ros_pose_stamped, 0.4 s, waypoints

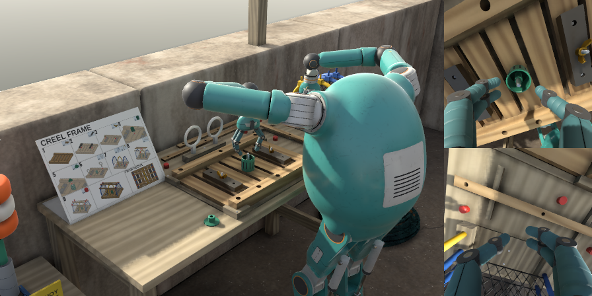R 475 -202 125, 0 0 -100, 79 62 0, 26, tips 0 -22 145, 12 21 146, -12 21 147. L 355 198 102, 0 0 -100, -20 -98 0, 57, tips 0 37 145, 12 -37 147, -12 -36 147. Base. Camera -1063 1175 955, 77 -46 -44, -52 -85 0
right_pose: {position: {x: 0.4750, y: -0.2024, z: 0.1254}, orientation: {x: 0.439, y: 0.899, z: 0.000, w: 0.001}}
right_gripper: {position: 0.0258}
right_thumb: {thumb_x: 0.0000, thumb_y: -0.0221, thumb_z: 0.1451}
right_index: {index_x: 0.0115, index_y: 0.0205, index_z: 0.1464}
right_middle: {middle_x: -0.0115, middle_y: 0.0212, middle_z: 0.1467}
left_pose: {position: {x: 0.3555, y: 0.1982, z: 0.1024}, orientation: {x: 0.995, y: -0.102, z: -0.001, w: 0.002}}
left_gripper: {position: 0.0566}
left_thumb: {thumb_x: 0.0000, thumb_y: 0.0374, thumb_z: 0.1453}
left_index: {index_x: 0.0115, index_y: -0.0365, index_z: 0.1467}
left_middle: {middle_x: -0.0115, middle_y: -0.0361, middle_z: 0.1467}
base: {forward: 0.0000, left: 0.0000, turn_left: 0.000}

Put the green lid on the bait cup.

right_pose: {position: {x: 0.4749, y: -0.2024, z: 0.1255}, orientation: {x: 0.439, y: 0.899, z: 0.000, w: 0.001}}
right_gripper: {position: 0.0257}
right_thumb: {thumb_x: 0.0000, thumb_y: -0.0218, thumb_z: 0.1451}
right_index: {index_x: 0.0115, index_y: 0.0203, index_z: 0.1464}
right_middle: {middle_x: -0.0115, middle_y: 0.0219, middle_z: 0.1468}
left_pose: {position: {x: 0.3395, y: 0.2875, z: 0.1155}, orientation: {x: 0.995, y: -0.102, z: -0.002, w: 0.002}}
left_gripper: {position: 0.0574}
left_thumb: {thumb_x: 0.0000, thumb_y: 0.0377, thumb_z: 0.1453}
left_index: {index_x: 0.0115, index_y: -0.0369, index_z: 0.1467}
left_middle: {middle_x: -0.0115, middle_y: -0.0366, middle_z: 0.1467}
base: {forward: -0.0001, left: 0.0001, turn_left: 0.000}
